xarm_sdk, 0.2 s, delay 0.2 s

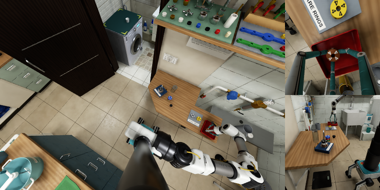R 398 -606 811, 0 0 -100, 55 -83 0, 38, tips 0 -24 198, 24 14 199, -21 13 198. Base. Camera 25 13 1977, 32 18 -93, 48 -88 -1
arm.set_servo_cartesian([398.0, -605.5, 811.4, -179.9, 0.0, 33.6])
arm.set_gripper_position(185)
arm.move_thumb(0.0, -24.5, 197.6)
arm.move_index(23.8, 13.9, 198.7)
arm.move_middle(-20.7, 13.0, 198.3)
base.move(0.0, 0.0, 0.0)

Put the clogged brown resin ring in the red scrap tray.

arm.set_servo_cartesian([397.0, -605.5, 795.6, -180.0, 0.0, 33.6])
arm.set_gripper_position(202)
arm.move_thumb(0.0, -25.7, 197.6)
arm.move_index(25.8, 15.4, 199.1)
arm.move_middle(-22.4, 14.4, 198.8)
